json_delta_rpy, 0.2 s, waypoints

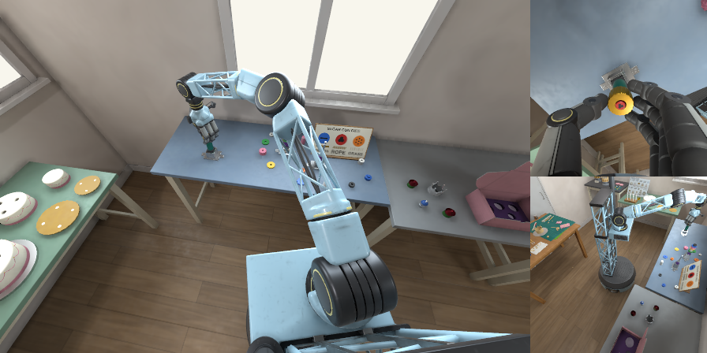R 837 414 955, 0 0 -100, -74 -68 0, 41, tips 0 -30 177, 30 23 178, 0 34 179, -30 23 178. Base. Camera 12 195 1686, 58 -7 -81, -11 -99 0

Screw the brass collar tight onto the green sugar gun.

{"arm": {"position": {"x": 0.5, "y": 0.0, "z": -0.5}, "rotation": {"roll": 0.0, "pitch": 0.0, "yaw": 1.2}, "grip": 0.17, "thumb": {"thumb_x": 0.0, "thumb_y": 6.1, "thumb_z": -3.5}, "index": {"index_x": 0.0, "index_y": 1.1, "index_z": -1.5}, "middle": {"middle_x": 0.0, "middle_y": -11.5, "middle_z": -3.0}, "ring": {"ring_x": 0.0, "ring_y": 1.1, "ring_z": -1.5}}}
